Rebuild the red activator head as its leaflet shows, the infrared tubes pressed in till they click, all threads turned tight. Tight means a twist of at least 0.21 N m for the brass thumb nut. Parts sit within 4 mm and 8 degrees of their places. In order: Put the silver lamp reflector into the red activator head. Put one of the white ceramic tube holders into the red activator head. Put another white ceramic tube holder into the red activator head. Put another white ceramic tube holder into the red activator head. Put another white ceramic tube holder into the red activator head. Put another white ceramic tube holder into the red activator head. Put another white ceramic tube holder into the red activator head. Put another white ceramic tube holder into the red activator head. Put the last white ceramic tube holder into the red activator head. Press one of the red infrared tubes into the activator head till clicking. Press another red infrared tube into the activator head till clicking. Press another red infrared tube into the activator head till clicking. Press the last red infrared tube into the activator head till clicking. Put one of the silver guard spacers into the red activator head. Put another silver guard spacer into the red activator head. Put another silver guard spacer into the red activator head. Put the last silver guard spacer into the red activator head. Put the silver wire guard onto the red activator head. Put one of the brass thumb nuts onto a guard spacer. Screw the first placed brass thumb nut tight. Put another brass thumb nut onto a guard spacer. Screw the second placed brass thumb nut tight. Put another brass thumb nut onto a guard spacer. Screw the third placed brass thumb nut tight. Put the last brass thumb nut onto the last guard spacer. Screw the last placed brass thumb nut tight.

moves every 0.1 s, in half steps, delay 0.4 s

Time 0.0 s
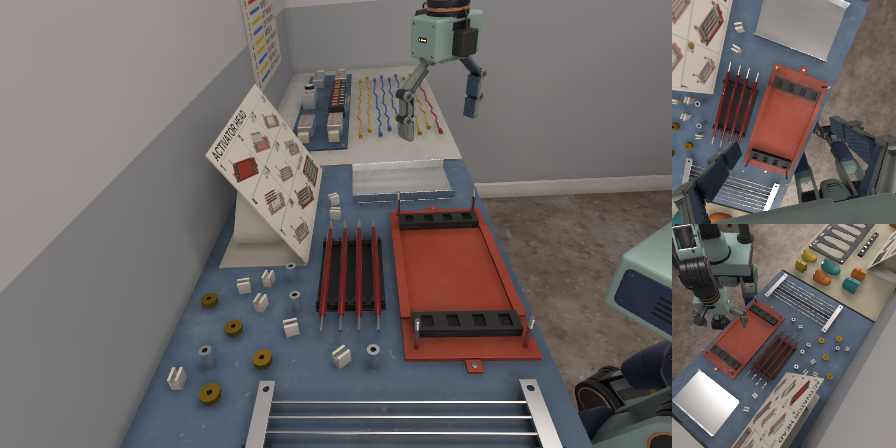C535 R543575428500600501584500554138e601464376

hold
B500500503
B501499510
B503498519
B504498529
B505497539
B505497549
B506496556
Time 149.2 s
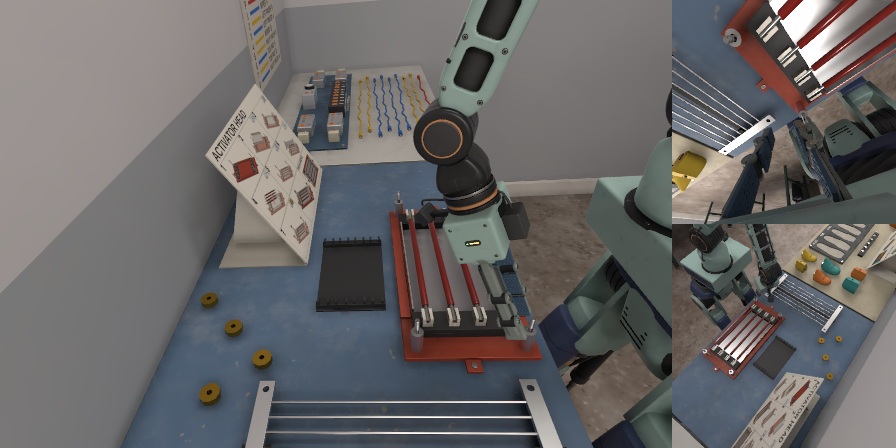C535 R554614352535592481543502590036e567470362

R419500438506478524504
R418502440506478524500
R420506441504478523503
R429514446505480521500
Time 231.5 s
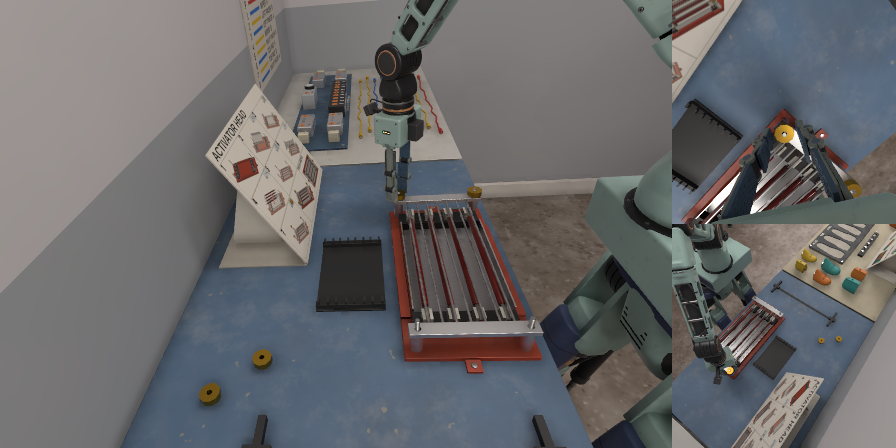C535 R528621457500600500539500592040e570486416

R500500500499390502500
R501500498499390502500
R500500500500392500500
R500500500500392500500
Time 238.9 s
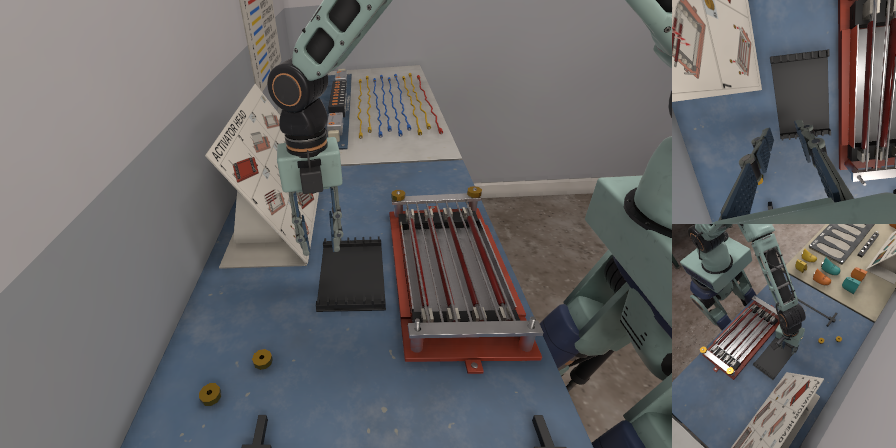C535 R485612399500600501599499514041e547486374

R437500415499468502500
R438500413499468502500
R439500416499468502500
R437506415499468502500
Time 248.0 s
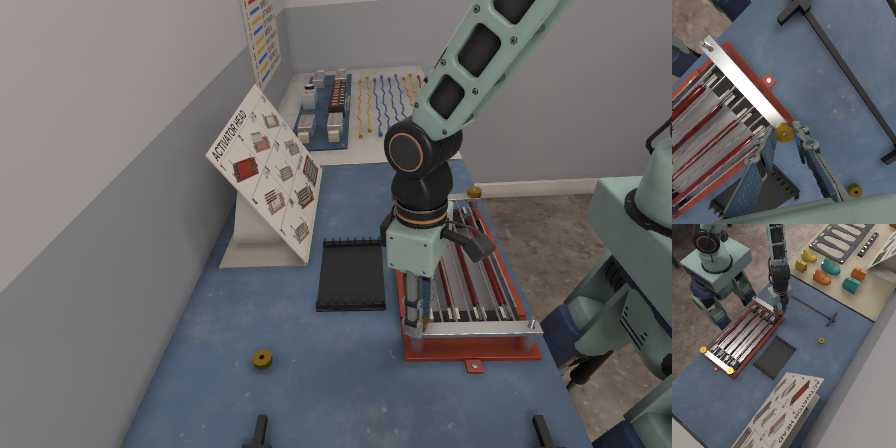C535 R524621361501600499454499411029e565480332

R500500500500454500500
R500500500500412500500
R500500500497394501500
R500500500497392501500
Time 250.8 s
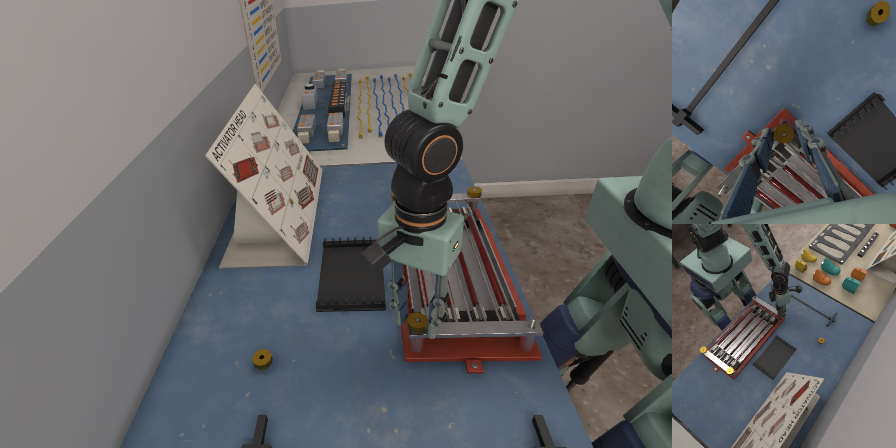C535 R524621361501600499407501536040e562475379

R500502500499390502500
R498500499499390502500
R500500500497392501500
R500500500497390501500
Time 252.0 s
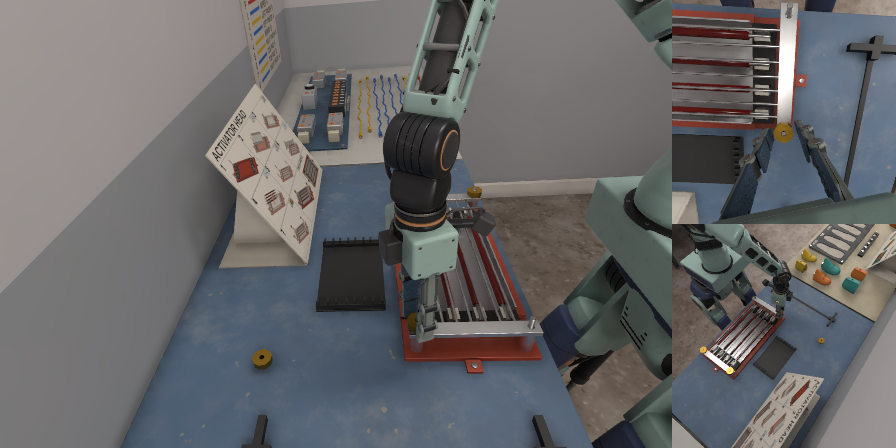C535 R524621361501600500531499405040e561483402

hold
hold
hold
hold
hold
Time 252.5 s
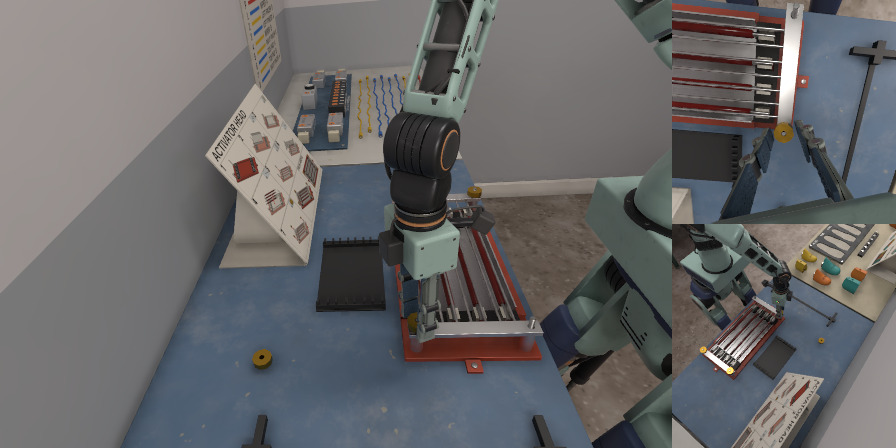C535 R524621361501600500531500405040e561483402

hold
hold
R500500500500548500500
R500500500500594500500
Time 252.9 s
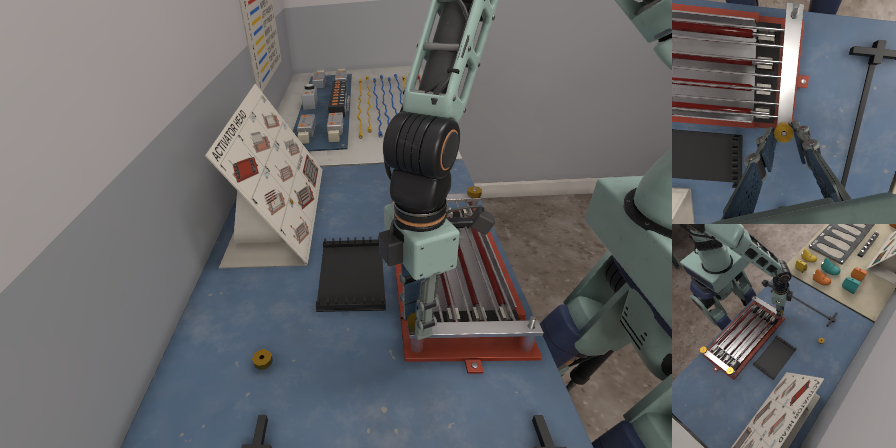C535 R524621362501600500531500405029e561483402

R501500498503608499500
R501500498503608499500
R501500498503610499500
R501500498503610499500
R501500498503610499500
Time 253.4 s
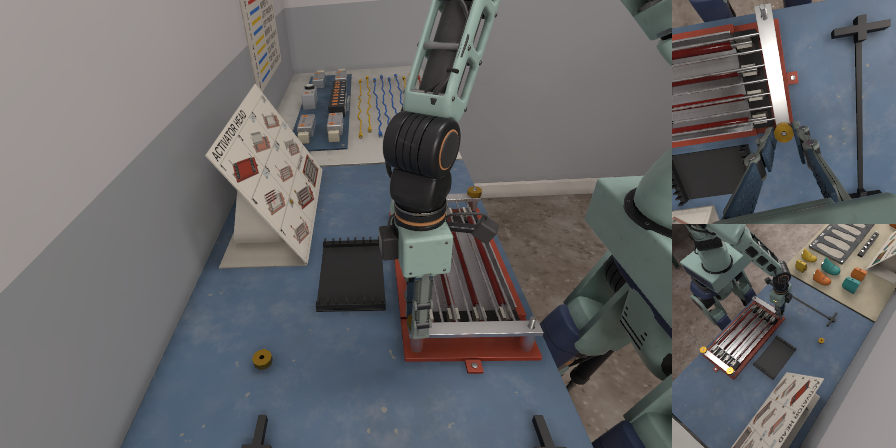C535 R524621362501600499487499401029e561480396

R501500498503610497500
R499500497503610497500
R499500497501608496500
R499500497501608496500
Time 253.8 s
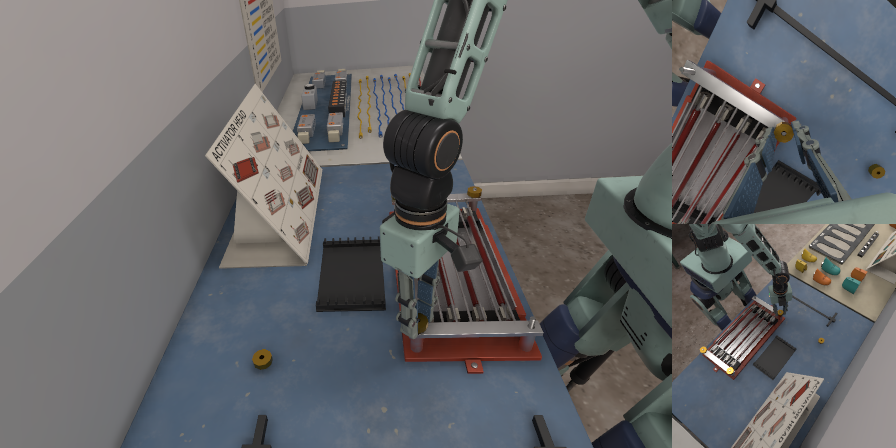C535 R524622362500600499418499443029e562476387

R499500497501610496500
R499500497501608498500
R499500497503608499500
R498500499503608499500
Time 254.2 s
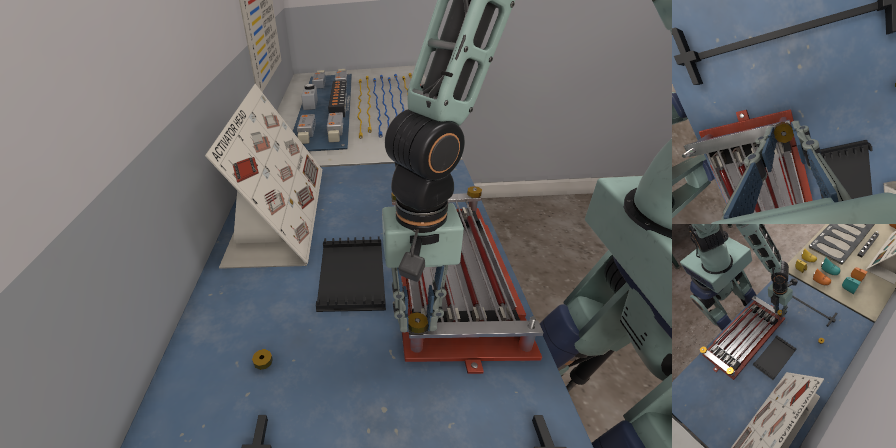C535 R524622362500600499401500512029e562475381

R498500499501610498500
R498500499501610498500
R498500499503610499500
R498500499503608499500
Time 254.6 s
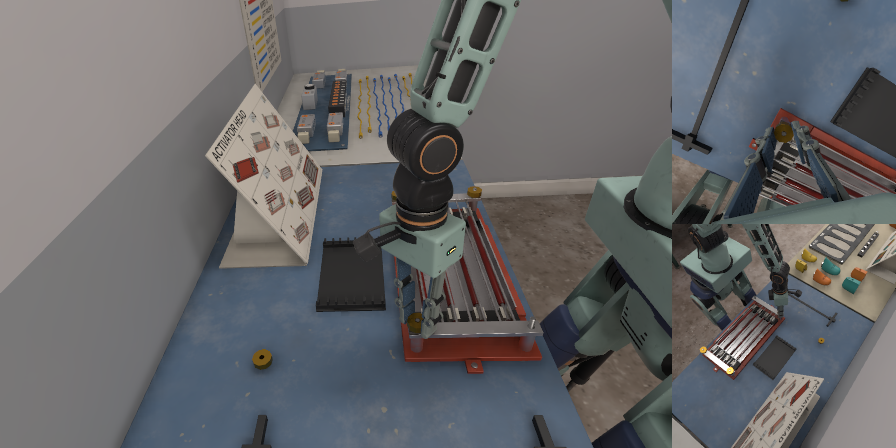C535 R524622362501600499450501587029e562473371

R498500499503610499500
R498500499503610499500
R497500501503610497500
R497498501503608497500
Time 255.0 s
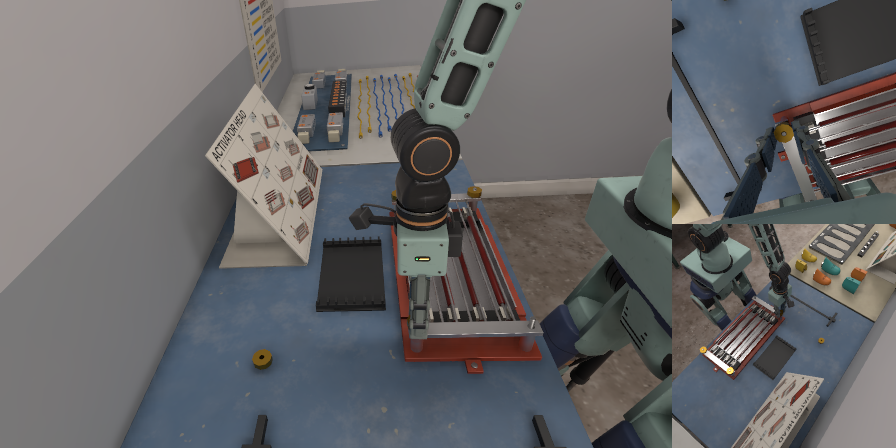C535 R524622361500600499531501595029e563473363

R497498501503610497500
R497498501503610499500
R497498501503610499500
R497498501503610499500
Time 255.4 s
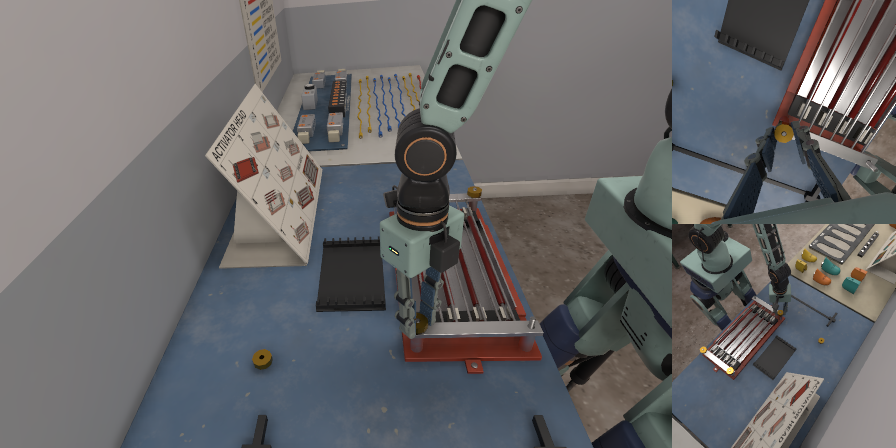C535 R524622361500600499591500541029e563473356

R497498501503610499500e501508464
R497498501501610498500
R497498501501610498500
R497498501503610499500
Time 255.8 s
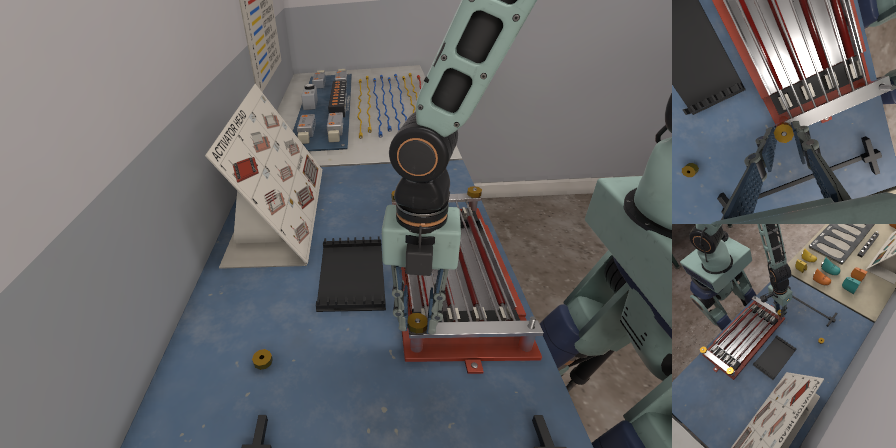C535 R524622361500600499592499461029e563475348

R498498499503610499500
R498498499501610498500
R498498499501602498500
R498498499503564499500
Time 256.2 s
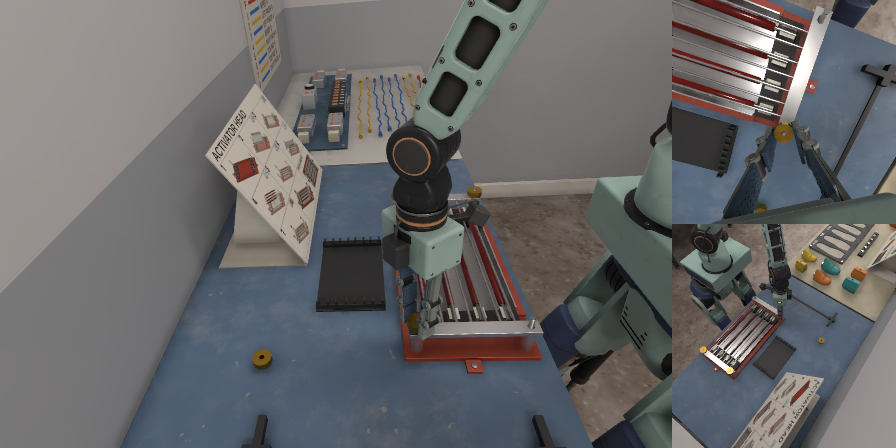C535 R524622361500600499532499405029e564477340

hold
R498498499501502498500
hold
hold
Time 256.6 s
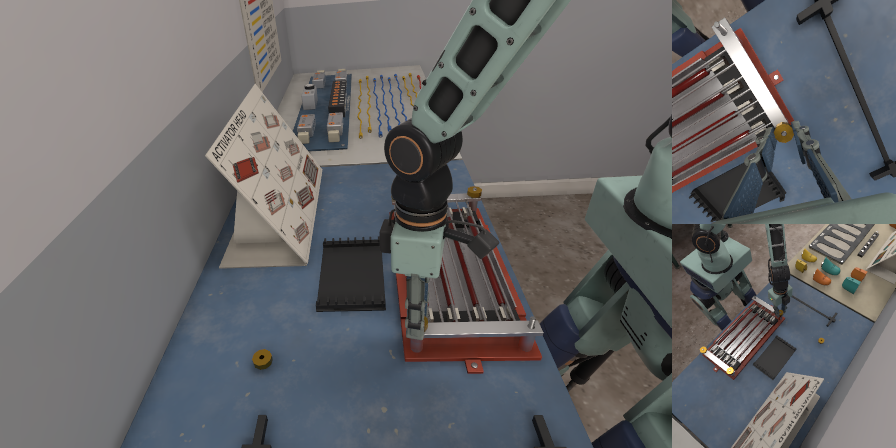C535 R524622362500600499458499409029e564480332

R498498499500498500511
hold
hold
hold
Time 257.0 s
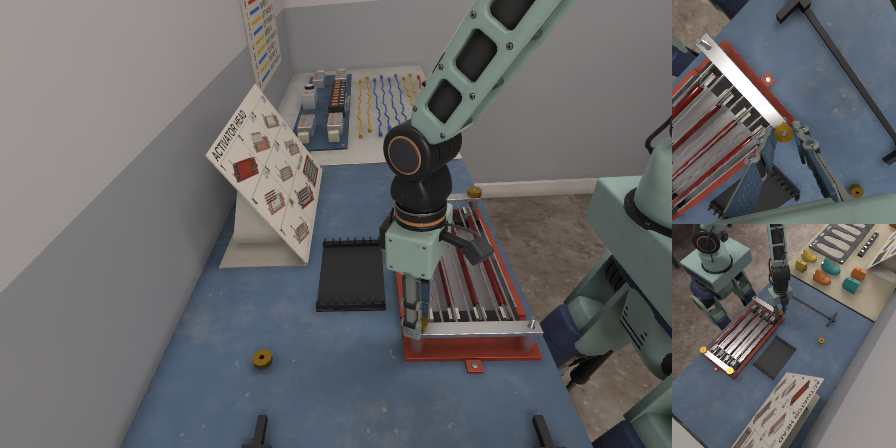C535 R524622362501600499454499411029e564480332

R502500501500492500500
R502500501500454500500
R500500500500412500500
R500500500500394500500
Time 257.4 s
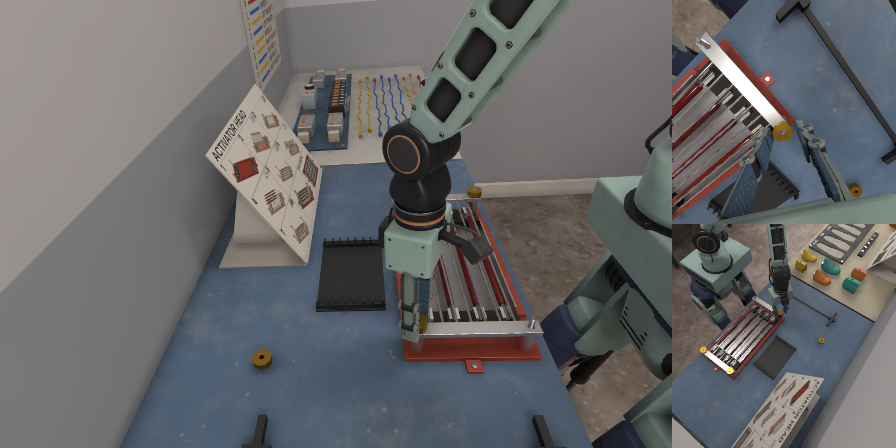C535 R524622361501600499454499411040e564480332

R500500500499390502500
R500500500497390501500
R500500500498390499500
R500500500499392502500
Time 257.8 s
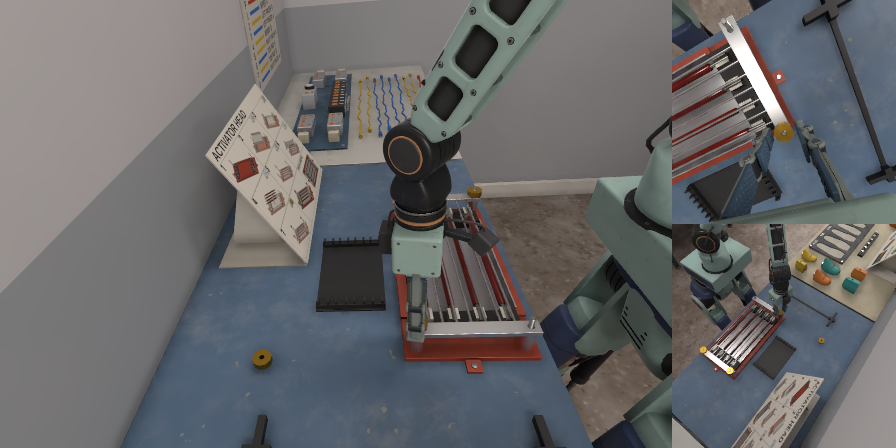C535 R524622362501600499487500401040e564479335

R501498498497390501500
R502498501498390499500
R500500500497392501500
R500500500497392501500
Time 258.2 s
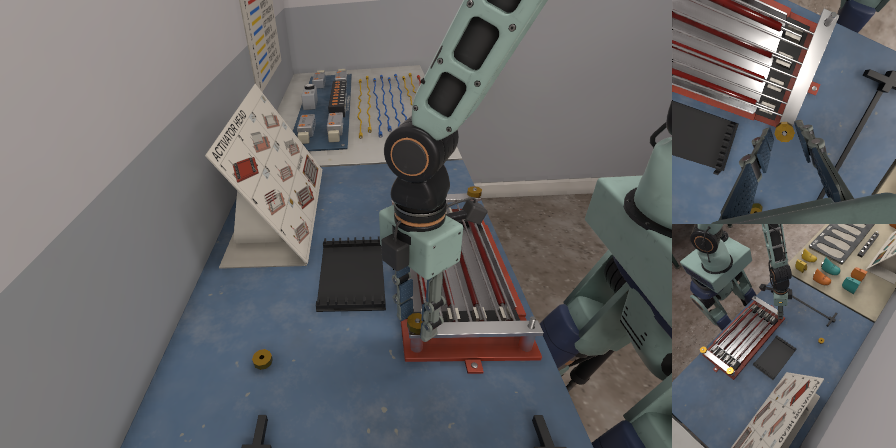C535 R524622361501600500572499431040e563475346

R500500500497390501500
R500500500499392502500
R500500500499392502500
R500500500498392499500
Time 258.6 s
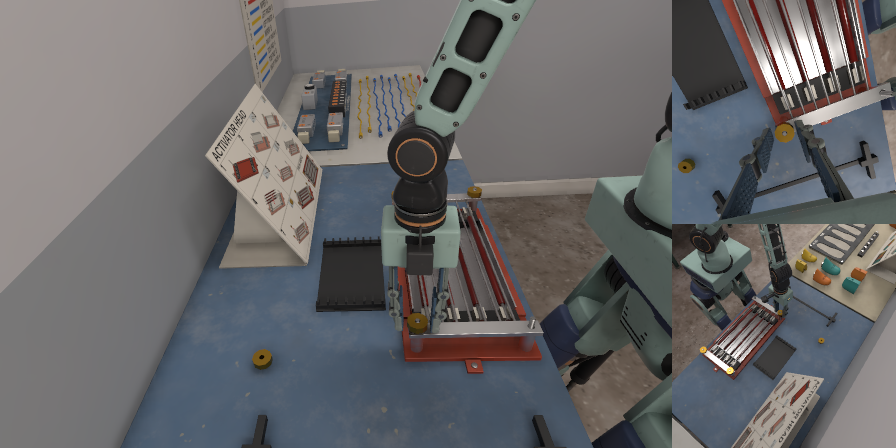C535 R524622361501600499600499507040e563474354

R500500500498392499500
R500500500498392499500
R500500500499390502500
R500500500497392501500
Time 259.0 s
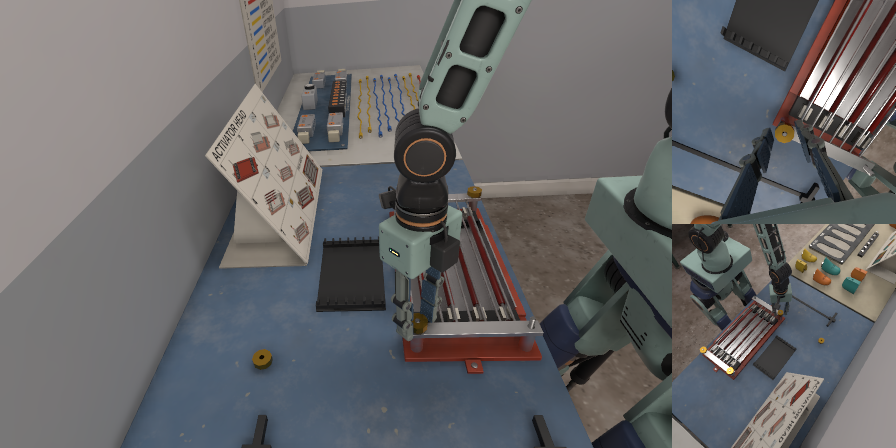C535 R524622361500600499562500579040e563473362

R502500501497392501500
R500500500497392501500
R500500500499390502500
R500500500500392500500
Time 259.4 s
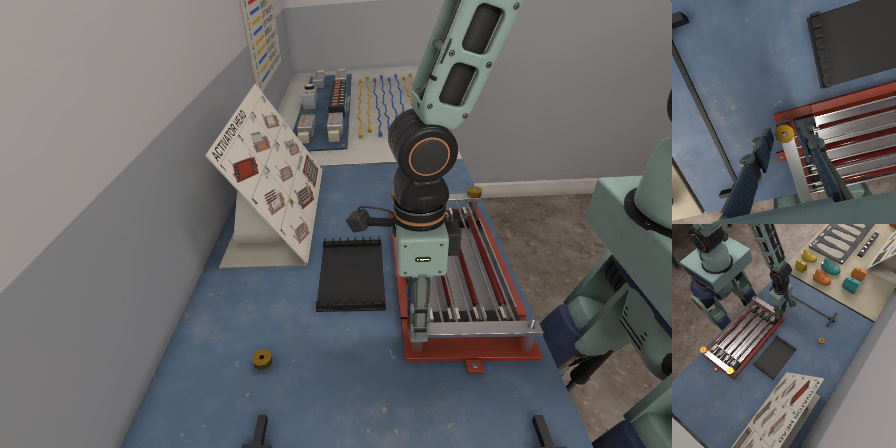C535 R524622361501600499484501599040e562473369

R500500500498390499500
R500500500497392501500
R500500500497390501500
R502500501499392502500
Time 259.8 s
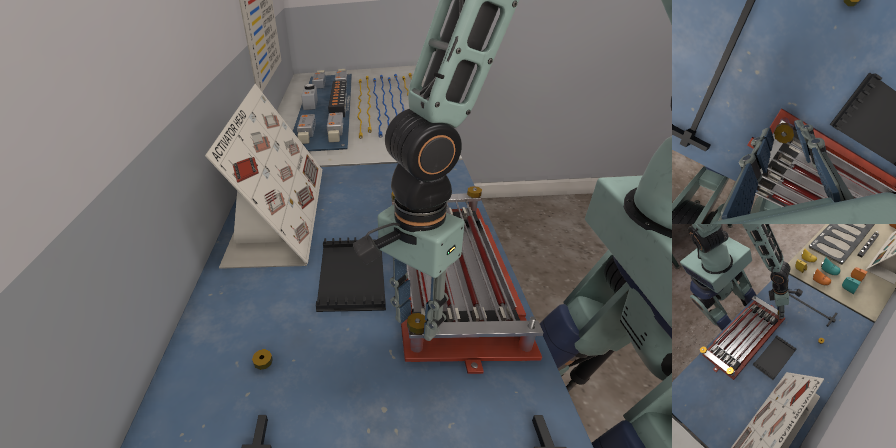C535 R524622362501600499416501554040e562474376

R500500500497392501500
R500500500498392499500
R500500500497392501500
R500502500497392501500
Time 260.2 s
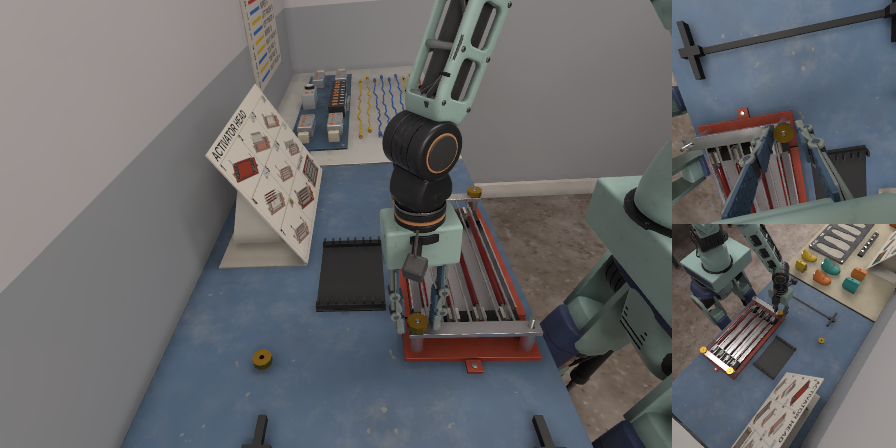C535 R524621361501600499403501475040e562476385

R500500500499392502500
R500500500499392502500
R501500498497398501500e499524547
R500500500498438499500
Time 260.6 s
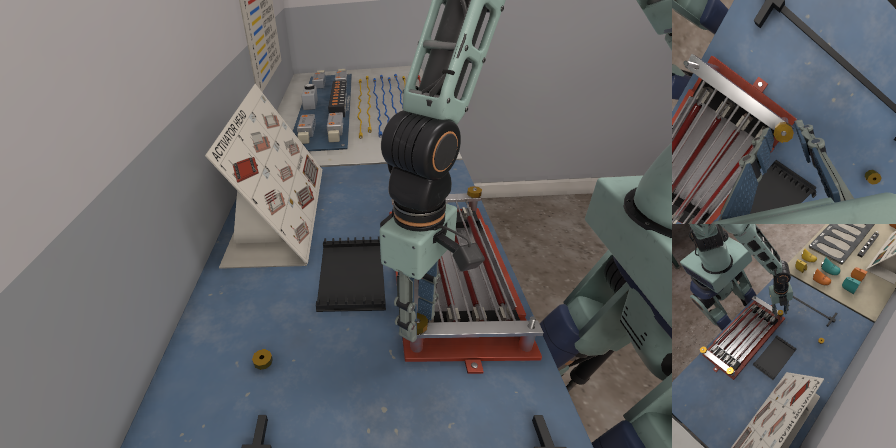C535 R524621361501600499453500411040e561479394

R499500502500480500500
hold
R501500498500500500480
hold
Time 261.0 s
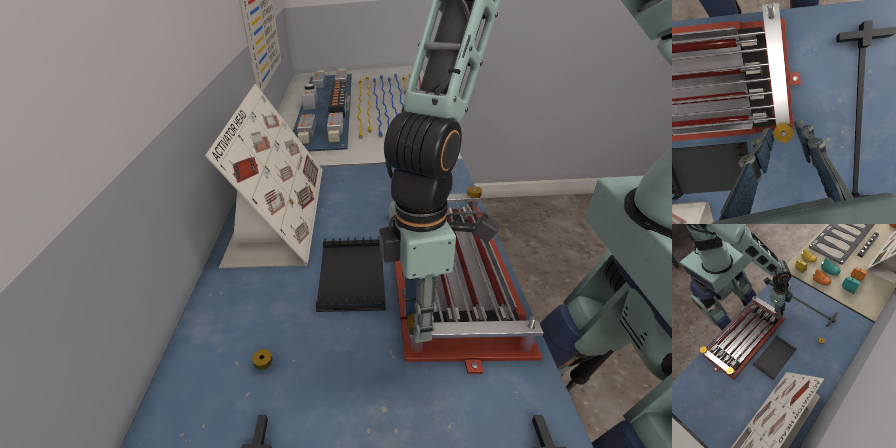C535 R524621361501600500522499402040e561483401

hold
hold
hold
hold
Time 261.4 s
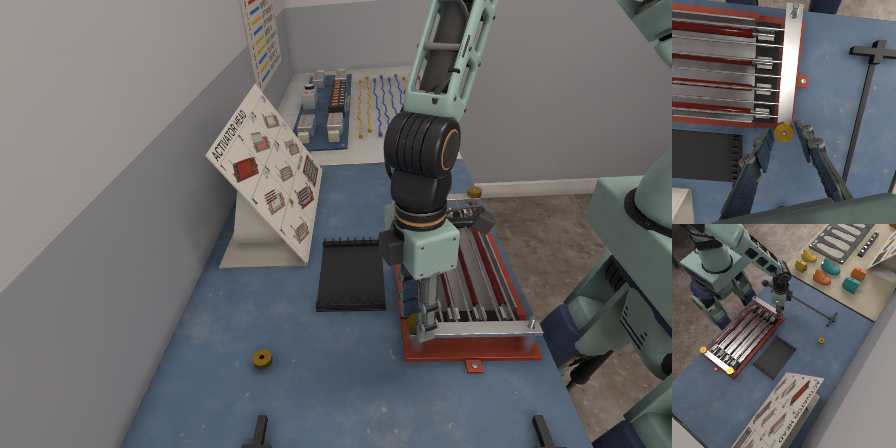C535 R524621361501600500531499405038e561483402

hold
hold
R500500500500546500500
R500502500500594500500
